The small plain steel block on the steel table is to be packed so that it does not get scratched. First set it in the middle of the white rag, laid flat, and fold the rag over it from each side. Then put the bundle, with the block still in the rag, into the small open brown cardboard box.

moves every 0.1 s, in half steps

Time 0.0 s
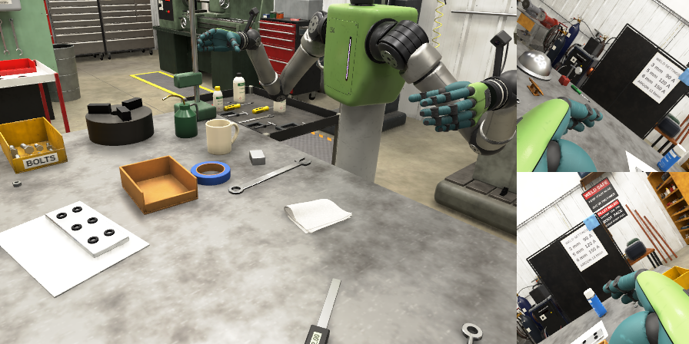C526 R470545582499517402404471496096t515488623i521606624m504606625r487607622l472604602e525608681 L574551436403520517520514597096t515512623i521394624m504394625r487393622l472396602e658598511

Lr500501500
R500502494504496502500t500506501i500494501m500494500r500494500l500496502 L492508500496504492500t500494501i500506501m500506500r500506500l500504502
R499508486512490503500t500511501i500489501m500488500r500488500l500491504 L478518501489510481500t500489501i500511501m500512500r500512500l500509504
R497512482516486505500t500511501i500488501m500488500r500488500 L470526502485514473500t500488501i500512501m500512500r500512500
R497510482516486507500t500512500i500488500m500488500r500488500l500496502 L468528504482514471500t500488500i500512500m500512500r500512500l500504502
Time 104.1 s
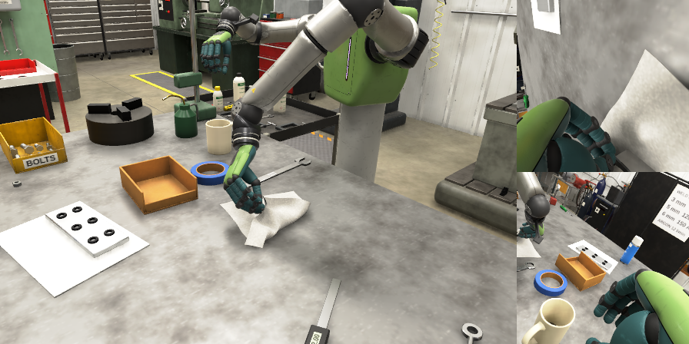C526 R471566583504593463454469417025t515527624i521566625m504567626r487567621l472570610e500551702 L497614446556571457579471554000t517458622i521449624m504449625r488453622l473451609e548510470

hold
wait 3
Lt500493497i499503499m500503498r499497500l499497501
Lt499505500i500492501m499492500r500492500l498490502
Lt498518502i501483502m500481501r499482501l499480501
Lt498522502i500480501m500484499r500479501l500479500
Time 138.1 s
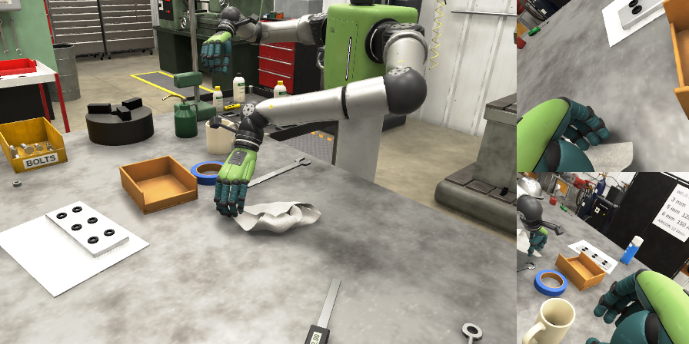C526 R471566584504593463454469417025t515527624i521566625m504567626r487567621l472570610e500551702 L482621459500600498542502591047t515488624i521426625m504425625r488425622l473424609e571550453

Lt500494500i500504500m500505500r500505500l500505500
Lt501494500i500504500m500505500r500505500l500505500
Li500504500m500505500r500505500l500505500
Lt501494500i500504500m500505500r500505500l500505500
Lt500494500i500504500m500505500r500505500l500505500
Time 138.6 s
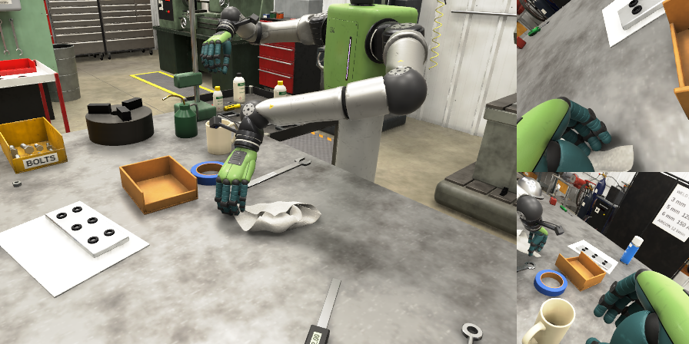C526 R471566584504593463454469417025t515527624i521566625m504567626r487567621l472570610e500551702 L482620459500600498542502591038t515486624i521432625m504433625r488433622l473433609e571550453

Lt500493500i500504500m500505500r500505500l500505500
Li500504500m500505500r500505500l500505500
Lt501493500i500504500m500505500r500505500l500505500
Lt501493500i500504500m500505500r500505500l500505500
Lt501492500i500504500m500505500r500505500l500505500
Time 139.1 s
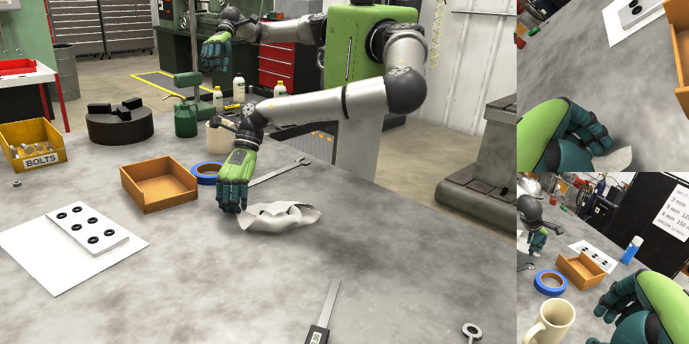C526 R471566584504593463454469417025t515527624i521566625m504567626r487567621l472570610e500551702 L482620459500600499542502591027t515482625i521439625m504441626r488441622l472441609e571550453

Lt500492500i500504500m500506500r500505500l500505500
Lt500491500i500504501m500506500r500505500l500505500
Lt500491499i500504500m500506499r500505500l500505500
Lt501490500i500506500m500506500r500506500l500505500
Lt501490500i500506500m500505500r500506500l500505500
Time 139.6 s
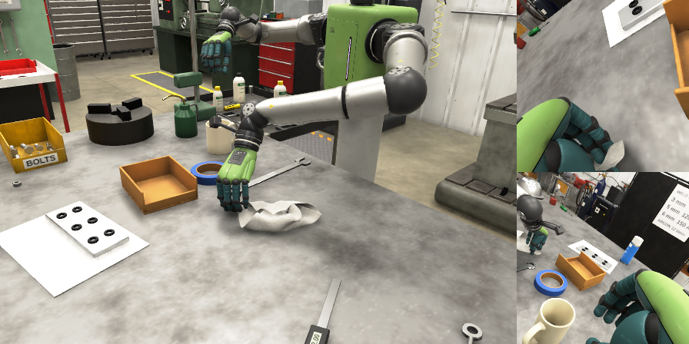C526 R471566584504593463454469417025t515527624i521566625m504567626r487567621l472570610e500551702 L482620459500600498542502591011t514474625i521446626m504450626r488449622l472449609e571550453

Lt501491500i500506500m500505500r500505500
Lt501489499i500507498
Lt500489499
Lt500489499
Lt500492498
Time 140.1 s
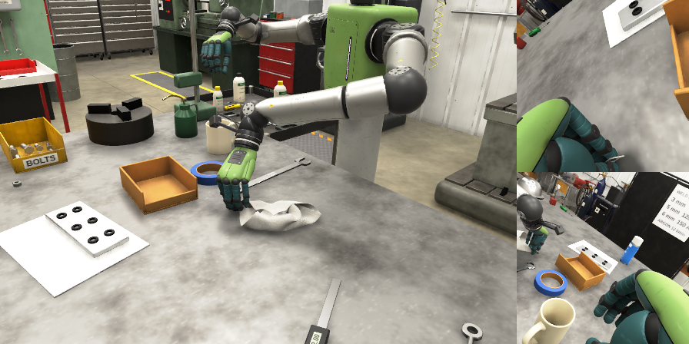C526 R471566584504593463454469417025t515527624i521566625m504567626r487567621l472570610e500551702 L482620459499600498542502591000t515469626i521454624m504452626r488453622l472451609e571550453

Lt501485496i499503499m501503498
Lt502479493i499506497m501505497
Lt502475492i499508497m501506497
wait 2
Lt502477492
hold
L502506498
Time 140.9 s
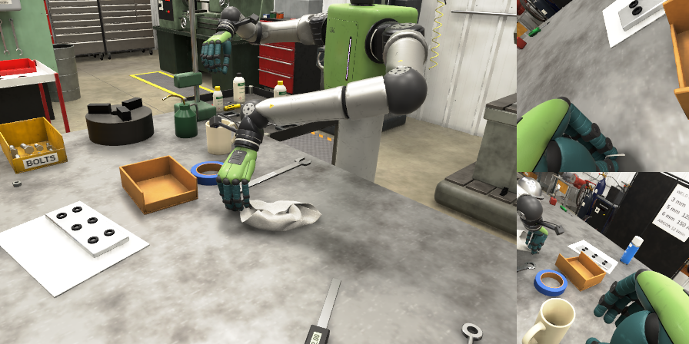C526 R471566584504593463454469417025t515527624i521566625m504567626r487567621l472570610e500551702 L482620459499600498542502591000t515466626i522453624m505452626r488453622l472451609e571550453

L510490493502500506500
L523468487507500514500
L529450484509500520500
L529446486509500520500
L518464491507500514500
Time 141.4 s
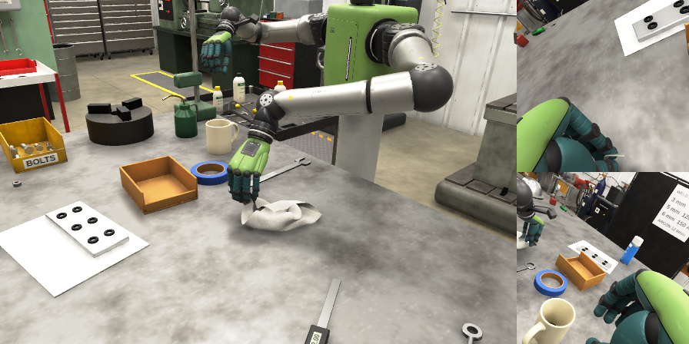C526 R471566583504593463454469417025t515527624i521566625m504567626r487567621l472570610e500551702 L487611456487599504542502591000t515466626i522453625m505452626r488453622l472451609e583547449

hold
hold
hold
hold
L531484484507500512500
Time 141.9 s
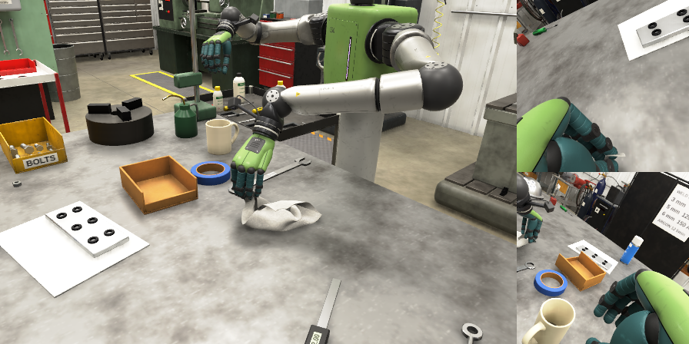C526 R471566584504593463454469417025t515527624i521566625m504567626r487567621l472570610e500551702 L488609455484599506542502591000t515466626i522453625m505452626r488453622l472451609e586547449

L563470471513500525500
L578468462516498531500
L570476464516500531500
L564492469516500531500
L561504471516500531500
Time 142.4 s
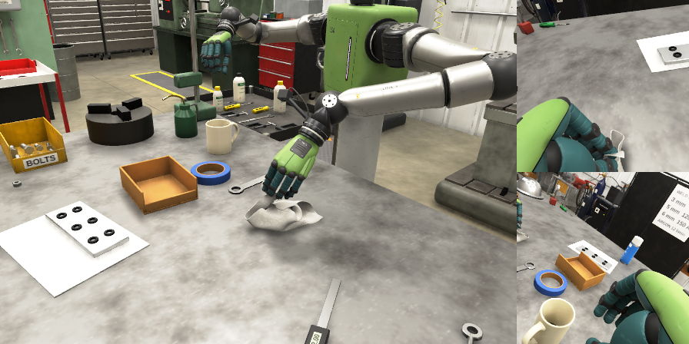C526 R471566583504593463454469417025t515527624i521566625m504567626r487567621l472570610e500551702 L506603447457588518542501591000t515464625i522453625m505452626r488453622l472451609e617542450

L555514473516500531500
L549520477513500525500
L541528482507500514500
L529530486
L516522491
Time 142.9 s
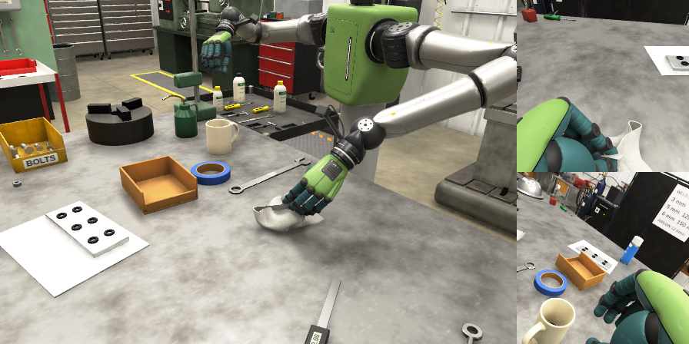C526 R471566583504593463454469417025t515527624i521566625m504567626r487567621l472570610e500551702 L517609442444579525542501591000t515464625i522453625m505453626r488453622l472451609e631538454

hold
hold
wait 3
Lt501489495i499501499m499497499r499493501l498494501
Lt501505499i500485503m499487501r499483501l498483501
Lt500516499i500478501m500477501r499476500l500476500
